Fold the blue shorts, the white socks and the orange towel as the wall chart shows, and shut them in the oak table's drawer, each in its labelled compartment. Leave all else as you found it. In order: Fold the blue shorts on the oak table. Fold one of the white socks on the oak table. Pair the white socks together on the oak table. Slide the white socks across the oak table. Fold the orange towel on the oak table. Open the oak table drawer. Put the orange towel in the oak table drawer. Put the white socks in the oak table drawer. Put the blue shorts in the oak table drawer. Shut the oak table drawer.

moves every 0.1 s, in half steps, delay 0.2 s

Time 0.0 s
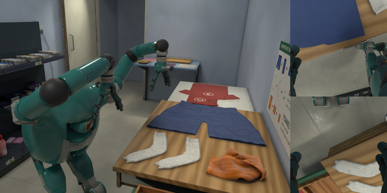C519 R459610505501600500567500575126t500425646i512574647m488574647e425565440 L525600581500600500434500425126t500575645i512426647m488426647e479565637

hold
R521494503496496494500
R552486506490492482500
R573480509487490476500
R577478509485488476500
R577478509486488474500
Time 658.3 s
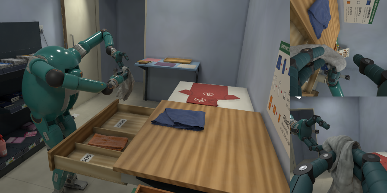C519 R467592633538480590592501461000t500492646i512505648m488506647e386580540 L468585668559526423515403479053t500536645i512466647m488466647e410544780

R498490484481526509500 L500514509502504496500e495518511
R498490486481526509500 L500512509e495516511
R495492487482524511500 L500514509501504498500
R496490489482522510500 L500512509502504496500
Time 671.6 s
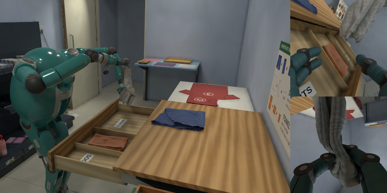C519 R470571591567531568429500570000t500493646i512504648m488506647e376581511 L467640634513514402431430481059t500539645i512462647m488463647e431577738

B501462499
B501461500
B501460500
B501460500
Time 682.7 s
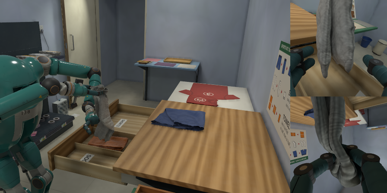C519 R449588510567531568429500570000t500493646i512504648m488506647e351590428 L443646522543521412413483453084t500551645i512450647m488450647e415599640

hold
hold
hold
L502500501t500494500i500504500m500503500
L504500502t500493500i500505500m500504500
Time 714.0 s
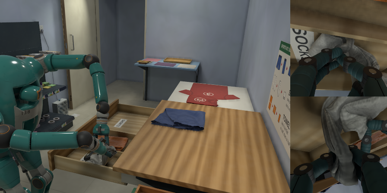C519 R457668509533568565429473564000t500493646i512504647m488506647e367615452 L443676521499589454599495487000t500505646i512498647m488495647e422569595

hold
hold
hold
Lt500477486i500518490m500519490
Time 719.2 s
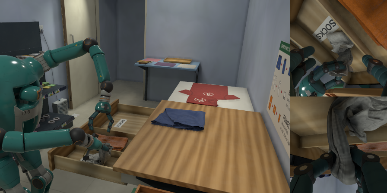C519 R452665512539567563412507547000t500493646i512504647m488506647e362616446 L442651540490588453587531538081t500550646i512451647m488452647e418548613

R489500506490486484500
R487500505490488484500e492494490
R487500505490488482500e492494490
R489498506492486483500
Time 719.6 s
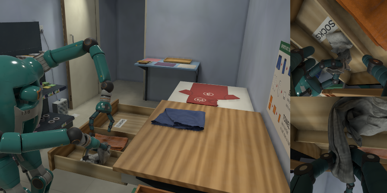C519 R450665513541566563410520538000t500493646i512504647m488506647e359616444 L443651540489588454587531538081t500550646i512451647m488452647e418548613

R489502506491486485500
R489504506490486484500
R487506505488486483500
R486506507489486482500
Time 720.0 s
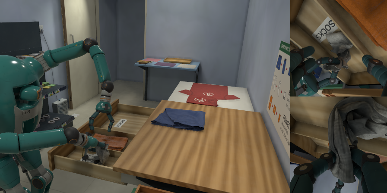C519 R447665514543565562410534527000t500493646i512504647m488506647e358616442 L442651540489588454587531539081t500550646i512451647m488452647e418548613

R489506506489486482500
R489506506490486484500
R487508505490486484500
R486508507489486482500
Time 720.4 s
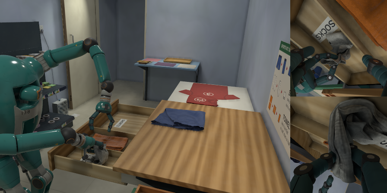C519 R445667515545565561413547514000t500493646i512504647m488506647e356617441 L442651540489588454587531538081t500550646i512451647m488452647e418548613

R487508505489488482500
R486510507488488483500
R489512506488486483500
R488512508486486483500
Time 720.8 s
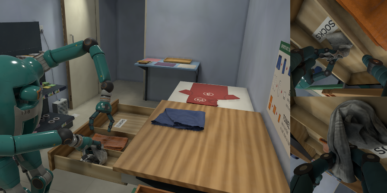C519 R442668516547564561418557503000t500493646i512504647m488506647e354618440 L442651540489588454587531538081t500550646i512451647m488452647e418548613

R489510504488490488500
hold
hold
hold
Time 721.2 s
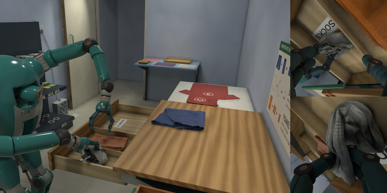C519 R439671518549564559426566489000t500493646i512504647m488506647e352618439 L442651540490588454587531539081t500550646i512451647m488452647e418548613

hold
R498504499498498499500
R496508498496498500500
R496512498
R496510498497498503500
hold
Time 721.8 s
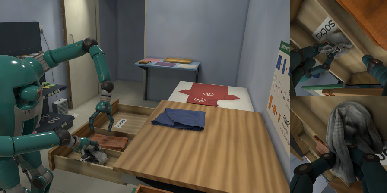C519 R439672517548565558426566487000t500493646i512504647m488506647e352618439 L442651540490588454587531539081t500550646i512451647m488452647e418548613

R500500500498500499500
hold
hold
hold
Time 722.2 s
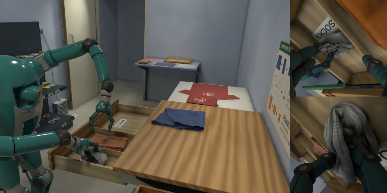C519 R439673517547567557425565486000t500493646i512504647m488506647e353618440 L443651540490588454587531539081t500550646i512451647m488452647e418548613

Rt500511493
Rt500490499
Rt500490499
Rt500487500
Rt500486500
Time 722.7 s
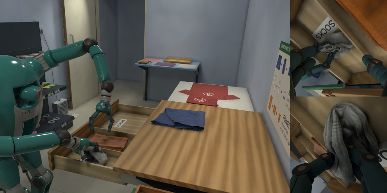C519 R439673517548567557426565486000t500488646i512501646m488502646e353618440 L442651540489588454587531538081t500550646i512451647m488452647e418548613

Rt500488499
Rt500492499
hold
hold
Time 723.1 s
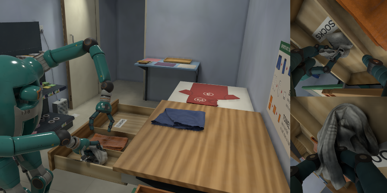C519 R439673517548567557426565486000t500469646i512484637m488486637e353618440 L442651540490588454587531538081t500550646i512451647m488452647e418548613

hold
R491502500499500502500
R483502499498502504500
R479502497496502505500
R480500500496502505500
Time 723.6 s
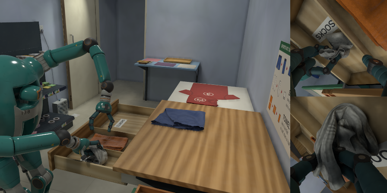C519 R438673517547567557425565486002t500465645i512483636m488484636e352618439 L443651540489588454587531539081t500550646i512451647m488452647e418548613

R480500500
R480500500498502504500
R479500497496502505500
R481500498496502505500
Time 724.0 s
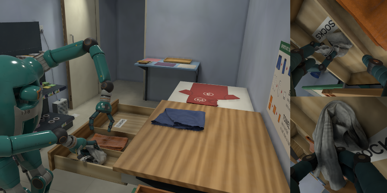C519 R434673517546570555423562485002t500465645i512483636m488484636e351618438 L442651540489588454587531538081t500550646i512451647m488452647e418548613

R481500498498504505500
R481498498499506506500
R479496497497506507500
R479496497497506507500
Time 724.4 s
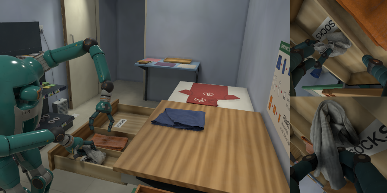C519 R430673516545573552421559486002t500465645i512483636m488484636e349617436 L442651540489588454587531538081t500550646i512451647m488452647e418548613

R481494498497506507500
R481496498499506508500
R482494496499506508500
R484496497499506508500
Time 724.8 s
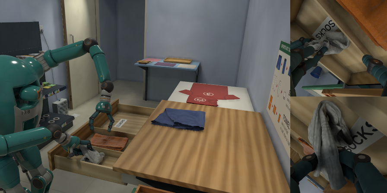C519 R425673515544576548417555489002t500465645i512483636m488484636e347617435 L442651540489588454587531538081t500550646i512451647m488452647e418548613

R490498498498504505500
R496498500
hold
hold
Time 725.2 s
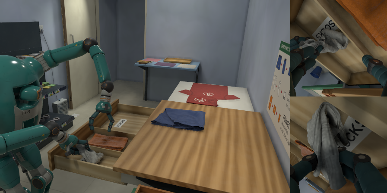C519 R422672515542579546414550491002t500465645i512483636m488484636e347616434 L442651540490588454587531539081t500550646i512451647m488452647e418548613

hold
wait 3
R505500502502504496500
R509500504502508495500
R509498504502510495500
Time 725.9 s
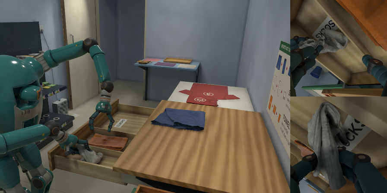C519 R422672515542579545414551491002t500465645i512483636m488484636e347616434 L442651540490588454587531538081t500550646i512451647m488452647e418548613

R511498505501508492500
R511498505501508492500
R511498505502510495500
R511502505501508494500
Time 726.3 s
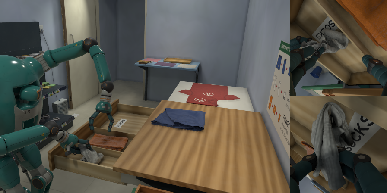C519 R424671516549576544417555498002t500465645i512483636m488484636e346619435 L442651540490588454587531538081t500550646i512451647m488452647e418548613

R511508505499506493500
R511508505499506493500
R511508505499506493500
R509508504499506493500
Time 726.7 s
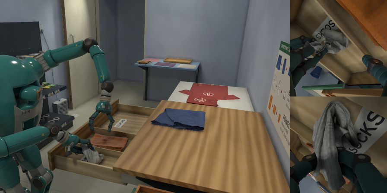C519 R427672517554573541419558502002t500465645i512483636m488484636e345622437 L442651540490588454587531539081t500550646i512451647m488452647e418548613

R509508504499506493500
R512508503499506493500
R511508505498504495500
R507504503
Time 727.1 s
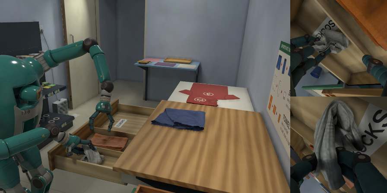C519 R429673518560570538423563505002t500465645i512483636m488484636e344626440 L442651540490588454587531539081t500550646i512451647m488452647e418548613

hold
R500500500
hold
hold
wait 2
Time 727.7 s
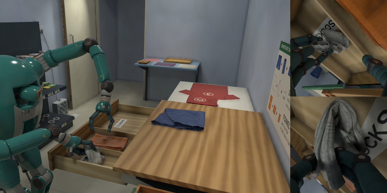C519 R430674518562570537424564506002t500465645i512483636m488484636e345628441 L442651540490588454587531539081t500550646i512451647m488452647e418548613

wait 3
R503502499499500497500
R506506496499498497500
R508508497496498498500
R508504497496498498500
R503502499498498499500
R501502498
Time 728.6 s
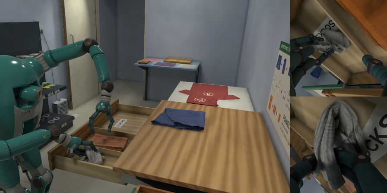C519 R432675517562569536425565504002t500465645i512483636m488484636e345628441 L442651540490588454587531539081t500550646i512451647m488452647e418548613

hold
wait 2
Rt500490500i500508501m500509502
Rt500487500i500510503m500511504
Rt500489500i500511504m500512505
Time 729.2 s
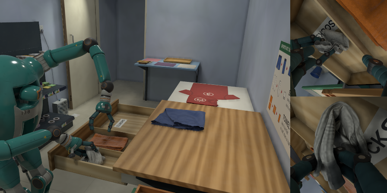C519 R432676517562569536425566503002t500465645i512483636m488484636e345628441 L442651540490588454587531539081t500550646i512451647m488452647e418548613

Ri500512506m500512506
Ri500511505m500509504
hold
hold
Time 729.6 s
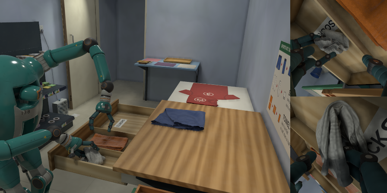C519 R432676517562569536425566503026t500452646i512494640m488497641e345628442 L442651540490588454587531539081t500550646i512451647m488452647e418548613

hold
Ri500501500
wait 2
R491500500498498504500
R482500501496494509500
R480500500495494511500
